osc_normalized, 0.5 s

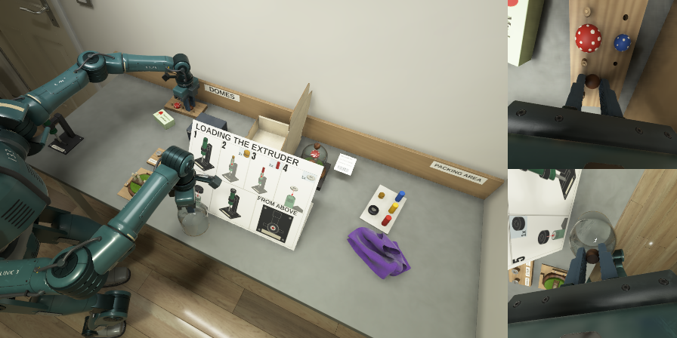R 543 -42 156, -2 1 -100, 0 -100 -1, 20. L 534 528 31, 0 0 -100, 64 77 0, 24. Base. Camera 658 -515 939, 9 59 -80, 99 -14 0

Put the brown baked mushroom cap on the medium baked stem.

[0.000, 0.000, 0.000, 0.000, 0.000, 0.000, 1.00, -0.015, -0.026, 0.149, 0.000, 0.000, 0.000, 1.00, 0.000, 0.000, 0.000]
